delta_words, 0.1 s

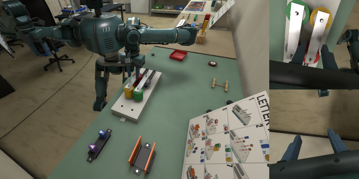R -516 300 610, 1 100 0, 100 -1 -9, 62. L -25 397 512, -1 100 -2, -91 0 41, 35. Base. Camera 542, -3 70 71, 100 5 0

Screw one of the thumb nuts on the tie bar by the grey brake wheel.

R right 0 L right 31 up 20 away 19 ccw 13 open 9 B500500500
